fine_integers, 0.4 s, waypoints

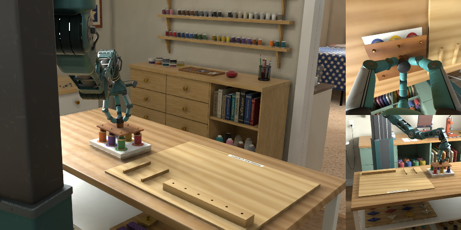R 631 211 966, -5 -22 -98, -85 -50 15, 29, tips 0 -22 151, 20 11 152, -20 12 152. Base. Camera -633 -582 1404, 88 39 -27, 42 -91 2
63054,21121,96619,25486,-14369,950,2888,0,-2218,15121,1952,1127,15161,-2035,1175,15159,0,0,0

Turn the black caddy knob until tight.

63149,21189,96571,29145,-4470,1865,3177,0,-2415,15122,1998,1196,15150,-2087,1247,15150,67,1,-1
